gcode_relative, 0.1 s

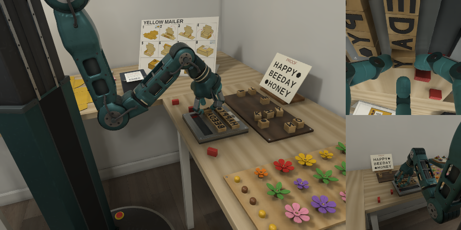R 378 196 897, -6 42 -90, -100 3 8, 26, tips 0 -24 152, 20 12 152, -15 9 150. Base. Camera 434 -594 1317, -19 85 -49, 98 17 -9

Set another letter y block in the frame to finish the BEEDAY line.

G91 G1 X0.8 Y-0.2 Z-1.7 A-0.6 B1.4 C0.0 S11.4
